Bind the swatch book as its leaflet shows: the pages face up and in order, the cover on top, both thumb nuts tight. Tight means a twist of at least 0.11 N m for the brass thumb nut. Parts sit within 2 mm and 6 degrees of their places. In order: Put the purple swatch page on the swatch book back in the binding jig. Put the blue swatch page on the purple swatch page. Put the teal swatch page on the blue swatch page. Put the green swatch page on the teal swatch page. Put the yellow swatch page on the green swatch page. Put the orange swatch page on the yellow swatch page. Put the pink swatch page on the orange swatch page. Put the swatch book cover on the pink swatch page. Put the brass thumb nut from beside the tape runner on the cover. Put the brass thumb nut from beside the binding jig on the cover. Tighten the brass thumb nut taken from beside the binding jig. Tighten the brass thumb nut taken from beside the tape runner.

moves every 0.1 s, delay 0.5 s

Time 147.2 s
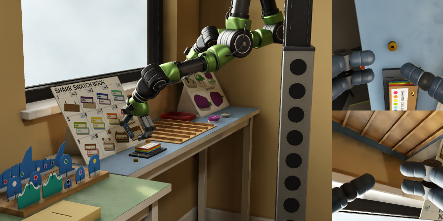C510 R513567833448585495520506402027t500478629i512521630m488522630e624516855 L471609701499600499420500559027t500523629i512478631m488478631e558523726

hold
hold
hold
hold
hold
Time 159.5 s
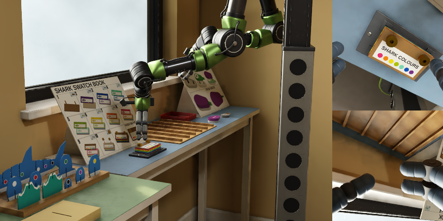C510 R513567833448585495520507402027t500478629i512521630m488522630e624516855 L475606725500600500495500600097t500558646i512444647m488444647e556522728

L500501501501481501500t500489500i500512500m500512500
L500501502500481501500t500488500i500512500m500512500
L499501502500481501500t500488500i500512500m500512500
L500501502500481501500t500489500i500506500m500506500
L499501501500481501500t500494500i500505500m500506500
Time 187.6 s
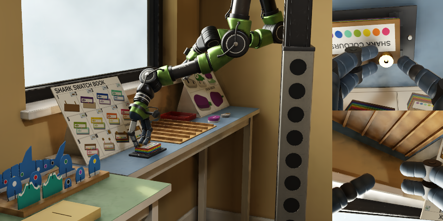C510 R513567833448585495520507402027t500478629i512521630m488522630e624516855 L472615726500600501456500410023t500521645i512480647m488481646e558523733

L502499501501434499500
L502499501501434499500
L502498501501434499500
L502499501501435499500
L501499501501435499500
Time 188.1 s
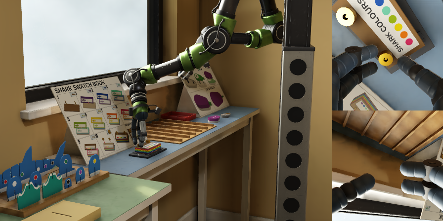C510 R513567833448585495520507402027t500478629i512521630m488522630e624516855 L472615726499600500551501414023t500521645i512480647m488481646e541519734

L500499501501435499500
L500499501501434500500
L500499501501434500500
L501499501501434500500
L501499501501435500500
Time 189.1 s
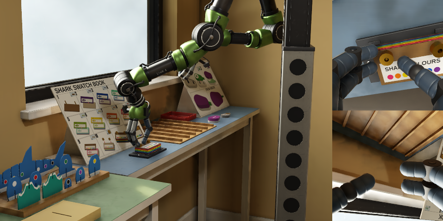C510 R513567833448585495520507402027t500478629i512521630m488522630e624516855 L473615727500600499554500584023t500521645i512480647m488481646e538518726

L500500499500439501500
L500500499500444502500
L500501499499450502500
L500501499499456501500
L500501499499462501500
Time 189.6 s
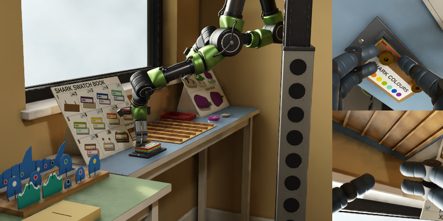C510 R513567833448585495520507402027t500478629i512521630m488522630e624516855 L472615727501600500458501591023t500521645i512480647m488481646e555522728

L500500499499471502500
hold
hold
L500499500500499500500
hold
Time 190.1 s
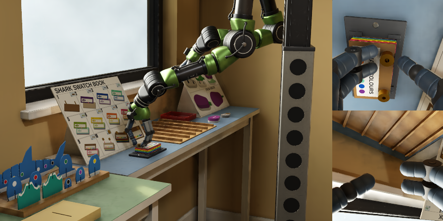C510 R513567833448585495520507402027t500478629i512521630m488522630e624516855 L472615726501600500407501536023t500521645i512480647m488481646e565523731

hold
Lt500495500i500505500m500505500
L501500500
Li500505500
Lt500495500i500505500m500505500
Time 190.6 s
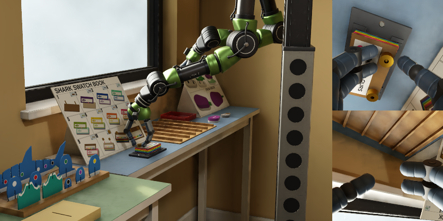C510 R513567833448585495520507402027t500478629i512521630m488522630e624516855 L472615726500600500403500523023t500521645i512480647m488481646e567523731

Lt500495500i500505500m500505500
Lt500498500i500505500m500505500
Lt500501500i500505500m500500499
Lt500498499i500501499m500502499
Lt500493497i500503498m500504498
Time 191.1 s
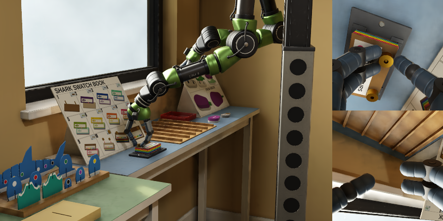C510 R513567833448585495520507402027t500478629i512521630m488522630e624516855 L472615726500600500403500523013t500516645i512485647m488486647e567523731

Lt500489496i500505497m500507498
Lt500491497i500505498
hold
L501500500500505500500
L501500500500514500500t500492497
L501500501500524500500i500505498m500507497
L502500501500532500500
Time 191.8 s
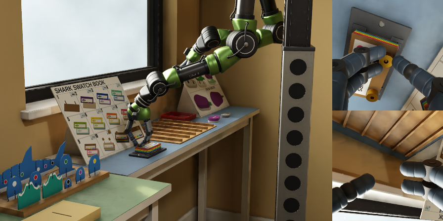C510 R513567833448585495520507402027t500478629i512521630m488522630e624516855 L472616726500600500403500523007t500513645i512490646m488488646e567523731

L502500501500539500500i500506498
L502499501500545500500t500491496
L502499501501549500500t500490496i500507498m500507498
L502499500501553500500t500489496
L502500500501556500500t500490496i500507497
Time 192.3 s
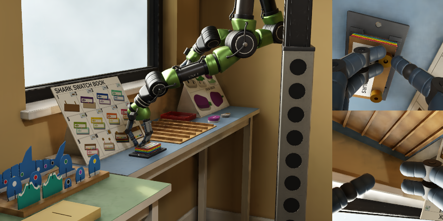C510 R513567833448585495520507402027t500478629i512521630m488522630e624516855 L472616727500600500409500542007t500513645i512490646m488489646e565523731

L502500500500558500500
L502500500500558500500
L502500500500558499500
L502499499500558499500
L502499499500558499500
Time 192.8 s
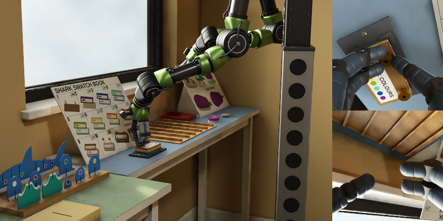C510 R513567833448585495520507402027t500478629i512521630m488522630e624516855 L472616727500600499460500592006t500512645i512490646m488489646e554522728

L502499499500556499500
L502500499500554499500
L502499499500549499500
L502499499500545500500
L501500499500539500500
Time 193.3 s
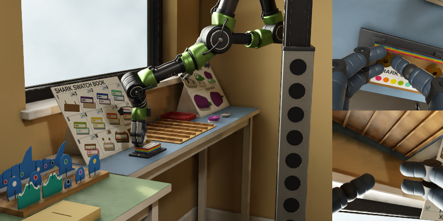C510 R513567833448585495520507402027t500478629i512521630m488522630e624516855 L473616727499600500547501588006t500512645i512490646m488489646e538518726

L501500499500534500500
L501500500499525500500
L501500500499514500500
hold
hold
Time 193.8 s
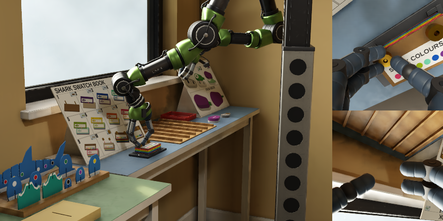C510 R513567833448585495520507402027t500478629i512521630m488522630e624516855 L473616726499600500596501529006t500512645i512489646m488489646e530515728

hold
Lt500489496i500511496m500510496
L501501500t500482492i500516493m500515493
Lt500480490i500518492m500517492
hold
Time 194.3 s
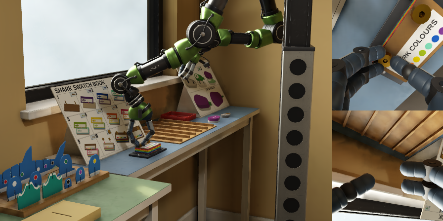C510 R513567833448585495520507402027t500478629i512521630m488522630e624516855 L473616726500600500600500502006t500512645i512489646m488489646e529514730

Lm500517492
L501502500501502500500
L501502500501510500500
L501502499500521500500t500485493m500516493
L502503499500531500500t500487494i500514494m500513494
L502503499500537500500
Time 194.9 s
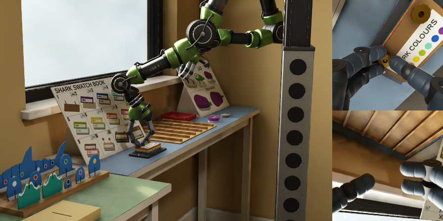C510 R513567833448585495520507402027t500478629i512521630m488522630e624516855 L473616726500600500600500502003t500510644i512490646m488489646e529514730

L501503499500540500500t500485492i500515493m500514493
L501503499500542500500
L501503499500542501500
L501503499500542501500
L501503499500542501500
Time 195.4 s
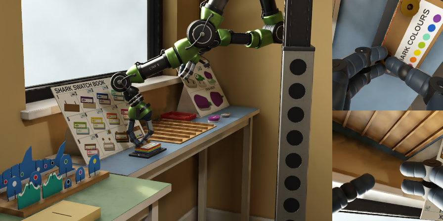C510 R513567833448585495520507402027t500478629i512521630m488522630e624516855 L473615726500600500595500470000t500506642i512491646m488491645e530515732

L501503499500542500500
L501503499500542500500
L501503499500542501500
L501503500500539501500
L501503500500533501500
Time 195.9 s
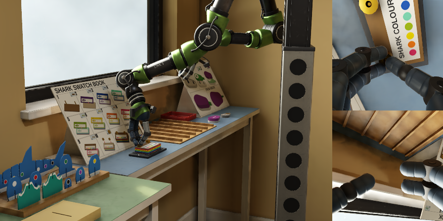C510 R513567833448585495520507402027t500478629i512521630m488522630e624516855 L472615726500600500559500419000t500506642i512491646m488491645e537518734

L501503500500522500500
hold
hold
hold
hold
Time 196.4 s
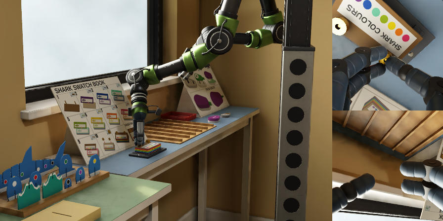C510 R513567833448585495520507402027t500478629i512521630m488522630e624516855 L472615726500600500503500400000t500506642i512491646m488491645e548521734

Lt500488494i500513494m500512494
L502502499t500499499i500503498m500503498
Lt500512502i500491500m500491500
L502501499t500517504i500487501m500487501
Lt500519504i500486501m500486502
L501499500t500514503i500492501
L500496500t500504501m500497501
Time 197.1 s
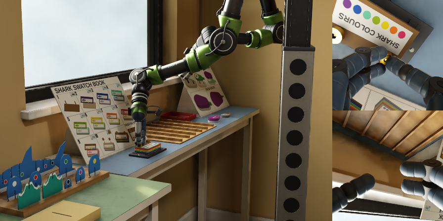C510 R513567833448585495520507402027t500478629i512521630m488522630e624516855 L472615726500600500494500400000t500507642i512491646m488491645e550521734

L501493500t500499500i500500501
L501491500i500501500m500501500
L501490500i500501500
L501492500
hold
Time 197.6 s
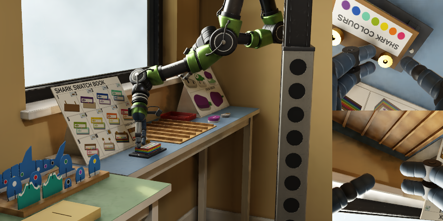C510 R513567833448585495520507402027t500478629i512521630m488522630e624516855 L472615726500600500493500400031t500526646i512477647m488477647e551522734

hold
hold
hold
L500498500500492501500
L501496500500483501500
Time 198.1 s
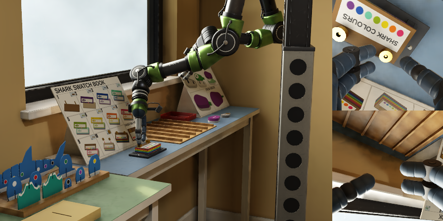C510 R513567833448585495520507402027t500478629i512521630m488522630e624516855 L473612726500600500494500400029t500524646i512478647m488478647e552522734

L501493500501472501500
L502492501501464501500
L502491502501459501500
L502491504501457501500
L503493505502456501500
L504495507502456501500
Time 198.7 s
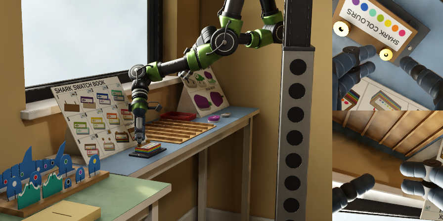C510 R513567833448585495520507402027t500478629i512521630m488522630e624516855 L472611726499600500511501401029t500524646i512478647m488478647e550521734

L505497507502456501500
L505498508501457501500
L505499508501457501500
L505500508502457501500
L504499507503456501500
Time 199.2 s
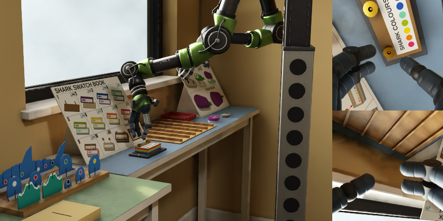C510 R513567833448585495520507402027t500478629i512521630m488522630e624516855 L473608728496600501570504429029t500524646i512478647m488478647e543520734

L504499507503456500500
L504499506503456500500
L504500506503457500500
L504500505503457500500
L503499506504456500500
